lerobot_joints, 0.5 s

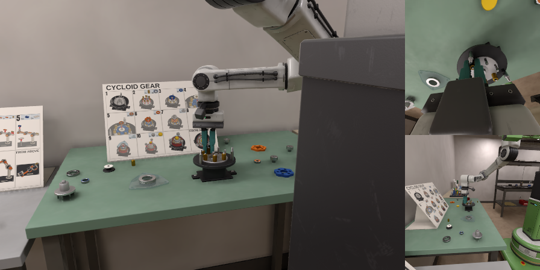R joints 71 65 -116 128 55 -87 84, 699 -46 81, 0 0 -100, -34 -94 0, 12. Torso joints 535. Base. Camera -188 187 389, 94 -22 -28, -24 -97 -1
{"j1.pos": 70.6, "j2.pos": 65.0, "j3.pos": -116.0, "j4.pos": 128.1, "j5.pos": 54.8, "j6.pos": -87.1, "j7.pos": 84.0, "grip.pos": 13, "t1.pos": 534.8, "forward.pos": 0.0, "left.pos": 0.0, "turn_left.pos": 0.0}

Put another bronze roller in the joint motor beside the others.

{"j1.pos": 70.6, "j2.pos": 64.9, "j3.pos": -116.2, "j4.pos": 128.1, "j5.pos": 54.6, "j6.pos": -87.1, "j7.pos": 84.1, "grip.pos": 29, "t1.pos": 534.8, "forward.pos": 0.0, "left.pos": 0.0, "turn_left.pos": 0.0}
